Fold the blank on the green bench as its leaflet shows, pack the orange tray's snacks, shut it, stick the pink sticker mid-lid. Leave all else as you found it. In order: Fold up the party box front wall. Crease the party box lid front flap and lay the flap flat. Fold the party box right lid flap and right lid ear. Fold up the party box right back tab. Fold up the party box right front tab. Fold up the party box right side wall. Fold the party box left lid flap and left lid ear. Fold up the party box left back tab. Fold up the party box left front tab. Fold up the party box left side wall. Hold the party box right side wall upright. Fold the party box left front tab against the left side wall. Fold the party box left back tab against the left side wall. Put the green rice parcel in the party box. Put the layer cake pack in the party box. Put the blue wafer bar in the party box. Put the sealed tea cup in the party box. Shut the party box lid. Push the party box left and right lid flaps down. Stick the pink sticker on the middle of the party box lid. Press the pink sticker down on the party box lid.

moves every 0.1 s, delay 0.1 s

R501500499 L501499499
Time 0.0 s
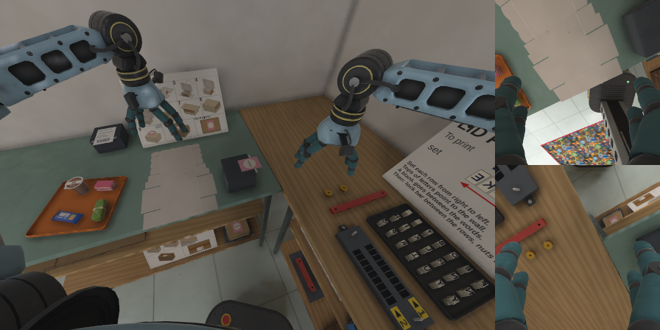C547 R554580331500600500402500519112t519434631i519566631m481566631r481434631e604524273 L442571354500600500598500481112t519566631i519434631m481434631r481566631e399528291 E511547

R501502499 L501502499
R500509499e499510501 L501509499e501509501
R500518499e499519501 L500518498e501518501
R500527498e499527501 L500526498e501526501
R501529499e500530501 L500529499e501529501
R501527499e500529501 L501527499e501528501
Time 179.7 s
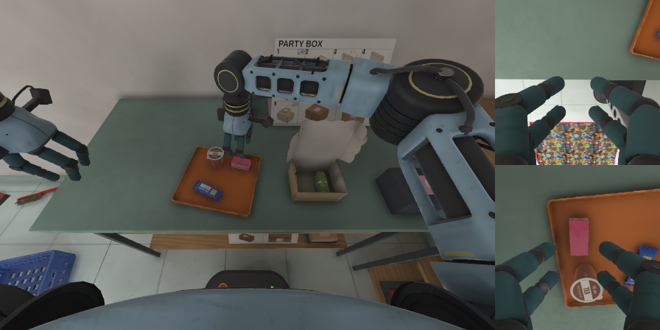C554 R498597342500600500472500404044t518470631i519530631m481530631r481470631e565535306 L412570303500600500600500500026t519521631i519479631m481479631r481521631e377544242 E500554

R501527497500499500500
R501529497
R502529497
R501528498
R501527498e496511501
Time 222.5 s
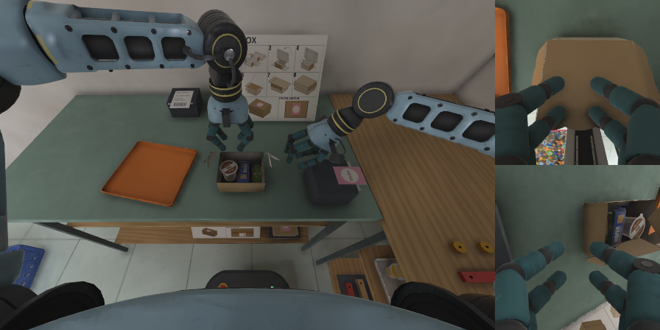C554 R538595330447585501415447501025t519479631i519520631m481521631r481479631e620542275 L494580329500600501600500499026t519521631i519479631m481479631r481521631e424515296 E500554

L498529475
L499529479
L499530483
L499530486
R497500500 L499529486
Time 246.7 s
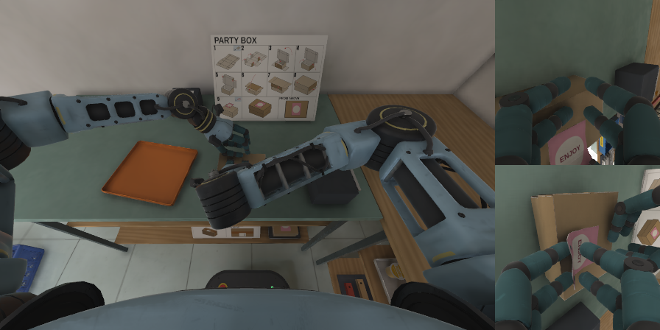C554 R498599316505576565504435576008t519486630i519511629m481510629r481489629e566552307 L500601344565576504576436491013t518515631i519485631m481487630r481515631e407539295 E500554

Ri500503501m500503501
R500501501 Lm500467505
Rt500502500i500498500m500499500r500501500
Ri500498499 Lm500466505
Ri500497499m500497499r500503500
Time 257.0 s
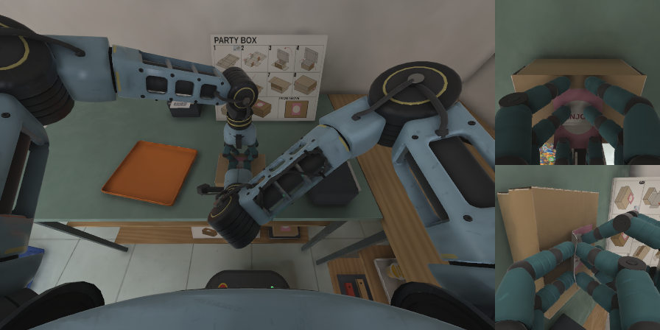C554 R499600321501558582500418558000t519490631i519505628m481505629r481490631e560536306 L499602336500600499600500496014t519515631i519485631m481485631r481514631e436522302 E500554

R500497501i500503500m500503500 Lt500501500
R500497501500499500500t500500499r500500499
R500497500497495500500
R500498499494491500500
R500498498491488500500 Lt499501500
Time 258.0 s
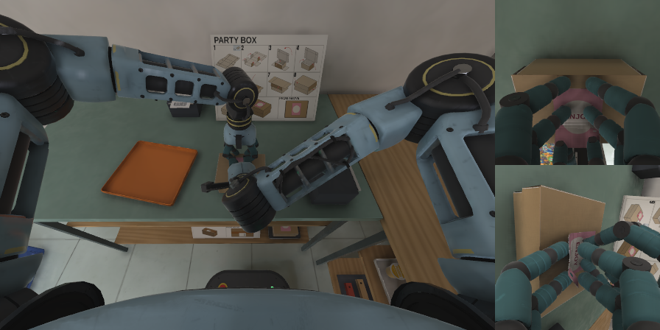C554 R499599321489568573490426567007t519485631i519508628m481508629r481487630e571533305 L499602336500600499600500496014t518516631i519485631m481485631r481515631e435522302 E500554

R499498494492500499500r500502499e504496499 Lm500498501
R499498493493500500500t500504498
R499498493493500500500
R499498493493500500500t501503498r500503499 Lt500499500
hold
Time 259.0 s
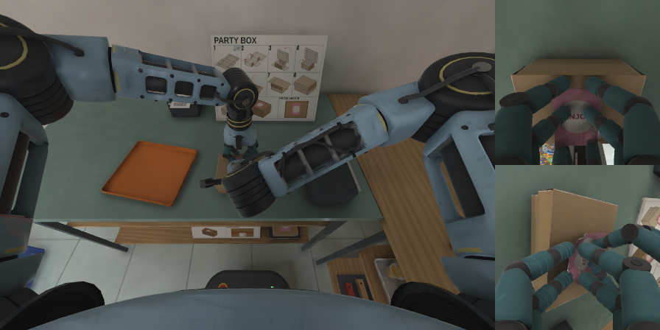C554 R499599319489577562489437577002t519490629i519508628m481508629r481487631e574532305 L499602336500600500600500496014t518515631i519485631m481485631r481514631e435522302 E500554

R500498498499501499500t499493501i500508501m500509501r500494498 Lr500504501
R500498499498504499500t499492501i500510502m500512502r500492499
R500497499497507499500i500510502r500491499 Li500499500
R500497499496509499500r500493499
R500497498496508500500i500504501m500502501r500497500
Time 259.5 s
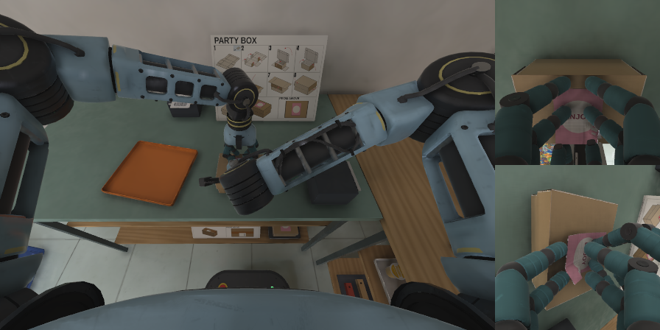C554 R499599319492579561491438578018t518481631i519516630m481518630r481482630e573532305 L499602336500600500600500496014t519515631i519485631m481485631r481515631e436522302 E500554

R500499497495507500500r500500501
R500500495495505500500 Lm500498501
R500500494494504500500 Lt499500500
R500500493494504500500
R500500493494504500500
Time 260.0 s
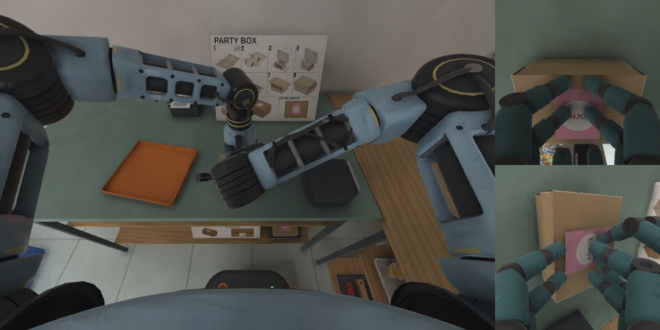C554 R499598318497583556498444583023t518481631i519520631m481520631r481479631e571533306 L499602336500600500600500496014t519515631i519485631m481485631r481515631e436522302 E500554

R500500494495503500500
hold
R500500498 Li500499501
hold
hold
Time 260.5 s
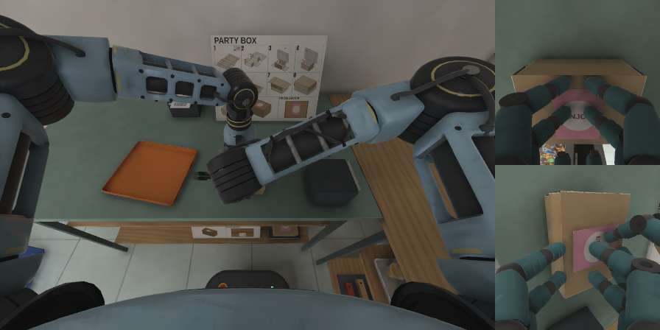C554 R499598315499586551502449586023t518481631i519520631m481520631r481479631e571534306 L499602336500600500600500496013t518515631i519485631m481485631r481515631e436522302 E500554

Lm500497502
hold
Li500498501r500504502
R500500501
R500501502
hold
Lt500500501
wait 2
Li500498501
R501499499t500496500i500504500m500503500r500497500 L499508500
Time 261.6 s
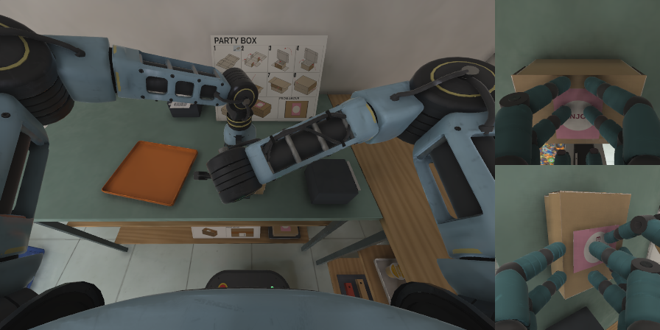C554 R499599316499586551502449586023t518481631i519520631m481520631r481479631e571534306 L499602336500600500600500496013t518515631i519485631m481485631r481515631e436522302 E500554

R507493495 L499505500t501501500
R514485490i500503500m500503500e513489496 L499501500m500496502
R519480486r500499500e518486494 L499497499
R523478485 L499494498
R531479488497500500500 L497494490
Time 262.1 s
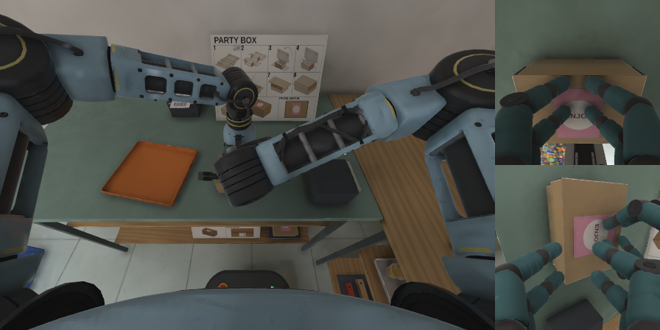C554 R503594312499586551502449586030t518477631i519523631m481523631r481477631e574531304 L499602336500600500600500496015t519515631i519484632m481484632r481517632e435521302 E500554

R540481493495500499500 L494496482t499500500i500501500m500500499r500499500
R546483497492500499500 L495501482m500502499r500497499
R549484499492500499500 L497505489i500501499m500503498
R550484500491501500500 L499508495
R551484500491501500500e557502463 L500509498r500499499
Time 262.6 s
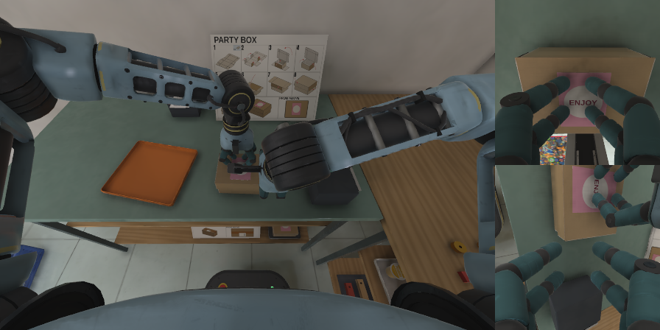C554 R519587310499590544501456590030t518477631i519523631m481523631r481477631e592529298 L497601331500600500600500496014t518515631i519485632m481484632r481516632e432519300 E500554

R551484500491501500500e553503459
R547485500491500500500 L499505499
R534490500 L499500499i500501500
R519495500 L500494499
L506493499
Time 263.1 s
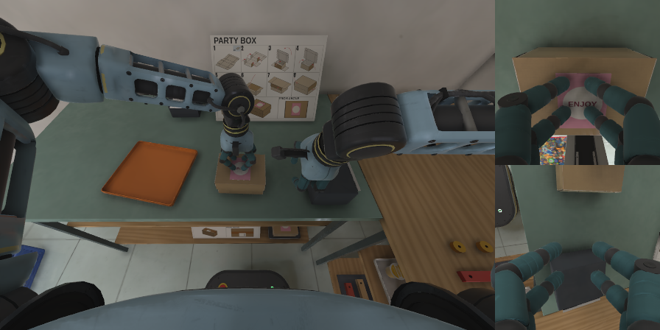C554 R537582310498594534502466594030t518477631i519523631m481523631r481477631e613531283 L497602331500600501600500496014t518515631i519484631m481485631r481515631e432520301 E500554

L512495499
L512500498
L508505498
L503507499
L500508499
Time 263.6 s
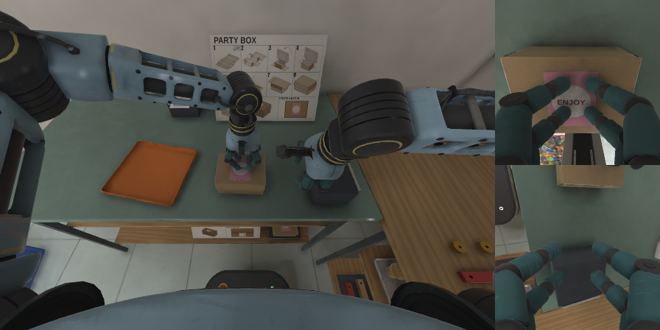C554 R538581310498594534502466594030t518477631i519523631m481523631r481477631e614531281 L501602331500600500600500496014t518515631i519485631m481485631r481515631e435520301 E500554

L499506499
L498505499
L498499499
L498494498
L498493490
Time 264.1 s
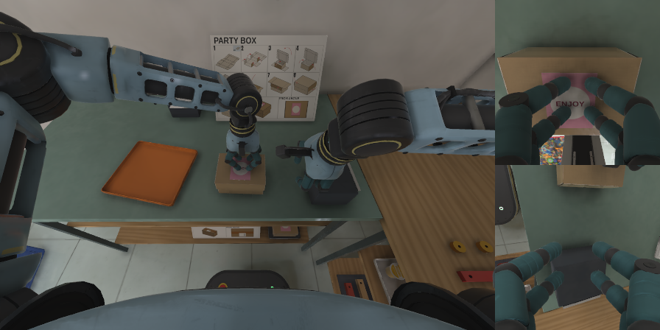C554 R538581310498594534502466594030t518477631i519523631m481523631r481477631e614531281 L501602331500600500600500496013t518515631i519485631m481485631r481515631e435521302 E500554

L499494482
L499499482
L499505489
L499508496
L499509499
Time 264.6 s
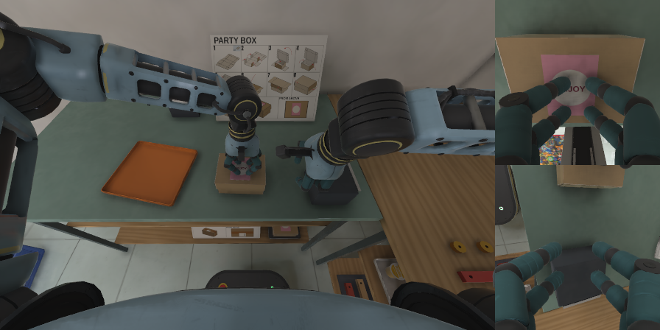C554 R538581310498594534502466594030t518477631i519523631m481523631r481477631e614531281 L501602326500600500600500496014t518515631i519485631m481485631r481515631e434519301 E500554

L499506499
hold
L499499499
L498494499e500495498
L492493499
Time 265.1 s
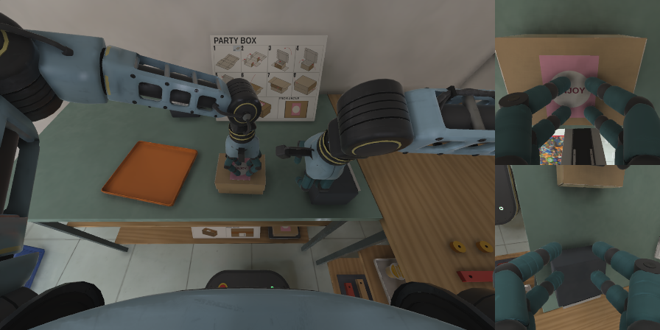C554 R538581310498594534502466594030t518477631i519523631m481523631r481477631e614531281 L501602326500600501600500496013t518515631i519485631m481485631r481515631e434519301 E500554

L486494499
L486499499
L491504499
L496508499
L499509500
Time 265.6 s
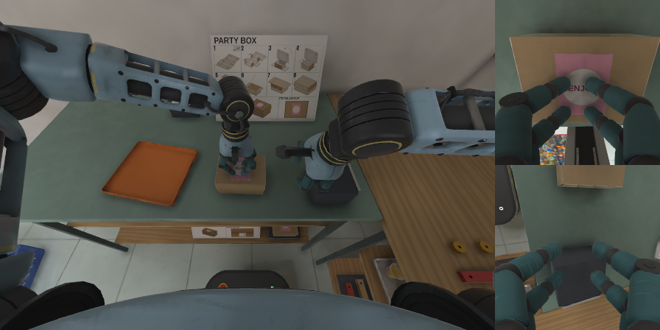C554 R538581310499594534502466594030t518477631i519523631m481523631r481477631e615531281 L497602326500600500600500496014t518515631i519485631m481485631r481515631e431518300 E500554

hold
L499504499
L499499499
L499494499
L499493499t501500500
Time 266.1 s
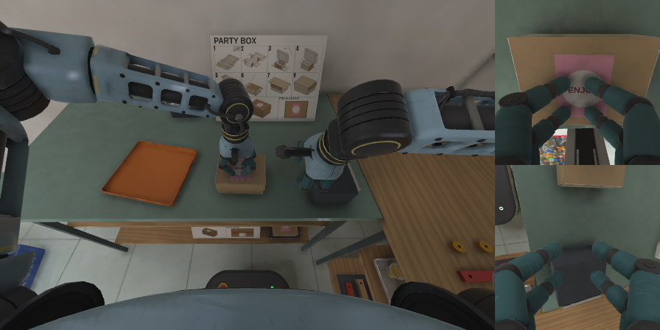C554 R538582310498594534502466594030t518477631i519523631m481523631r481477631e614531281 L497603326500600500600500496014t518515631i519485631m481485631r481515631e431519300 E500554

hold
hold
hold
Lt499500500
hold
hold
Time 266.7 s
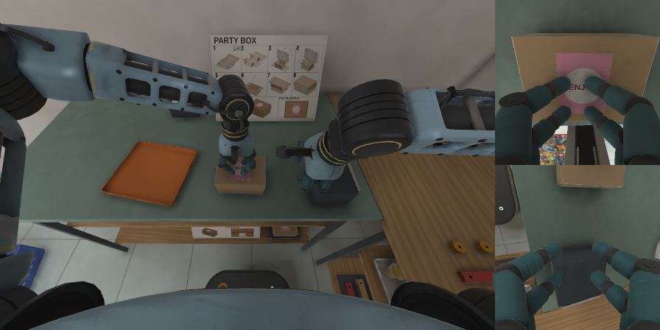C554 R538581310498594534502466594030t518477631i519523631m481523631r481477631e614531281 L497601326500600500600500496013t519515631i519485631m481485631r481515631e431518299 E500554

hold
R499499498 L499499500
hold
hold
L499500499
R499499499
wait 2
L494490502t500508500i500492500m500492500r500508500
L488479505
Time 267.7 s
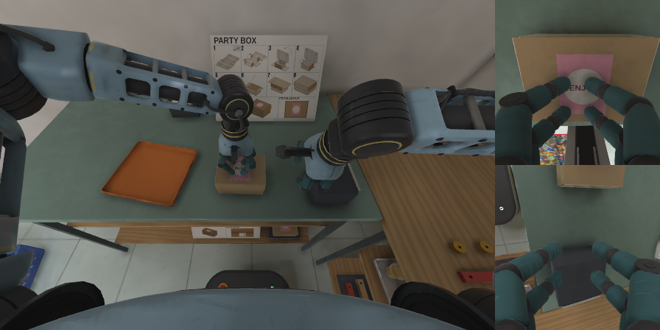C554 R538581310499594534502466594030t518477631i519523631m481523631r481477631e614531281 L497601326500600500600500496013t518515631i519485631m481485631r481515631e431518299 E500554

L484471507
L482469507500500499500t500504500i500495500m500495500r500505500
L479472504500500493500t500506500i500493500m500493500r500506500
L475477500499500487500
L472480496499500482500i500496500m500496500
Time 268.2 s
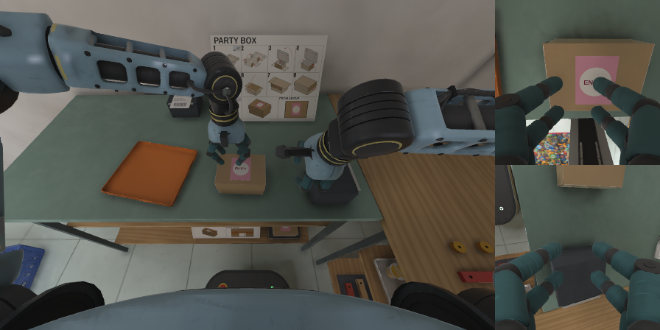C554 R538581310498594534502466594030t518477631i519523631m481523631r481477631e614531281 L491591329502600500600498496032t518524631i519476631m481476631r481524631e424515296 E500554

L470481494499500480500
L469481494499500479500e446515469
L470482494499500479500
L470482494499500479500
L470482494499500479500
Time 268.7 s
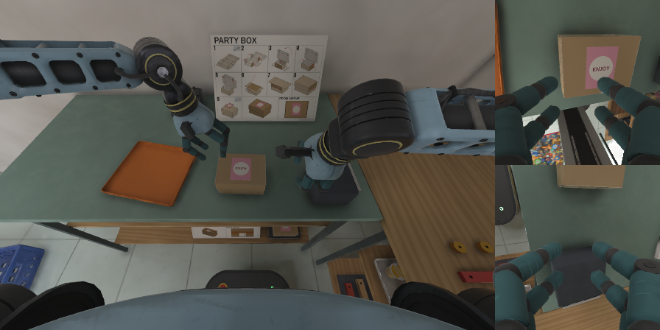C554 R538581310498594534502466594030t518477631i519523631m481523631r481477631e615531281 L480583327529596499596471496040t518528631i519472631m481472631r481528631e402520285 E500554

L470482494499500479500
L472484494499500480500
L480489496499500486500
hold
L497497499
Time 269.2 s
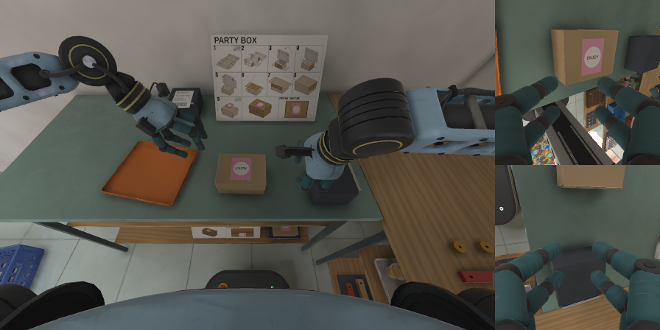C554 R538581310498594534502466594030t518477631i519523631m481523631r481477631e615531281 L470576325555584499584445497040t518528631i519472631m481472631r481528631e387530271 E500554

R501500499
hold
hold
hold
hold
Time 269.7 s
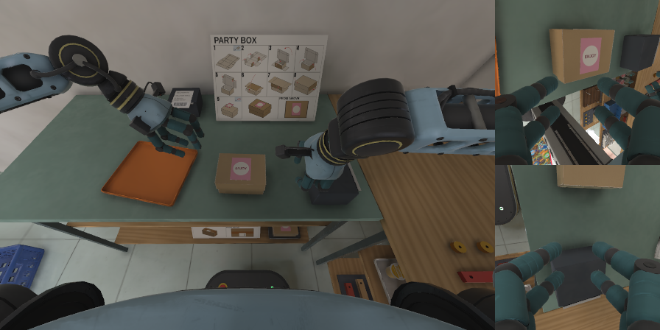C554 R538581310499594534502466594030t518477631i519523631m481523631r481477631e615531281 L469575325556583498583444497040t518528631i519472631m481472631r481528631e386531270 E500554

L501500499
hold
hold
hold
hold
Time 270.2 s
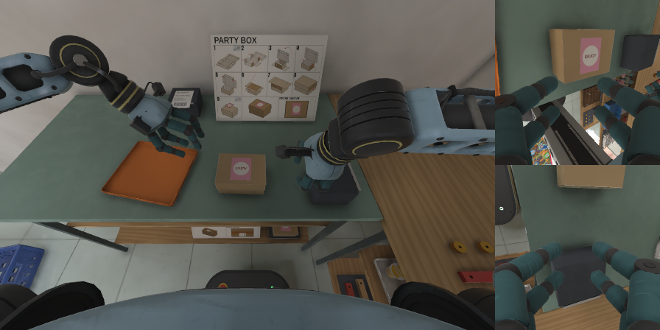C554 R538581310499594534502466594030t518477631i519523631m481523631r481477631e615531281 L469575325556583498583444497040t518528631i519472631m481472631r481528631e386531270 E500554

done
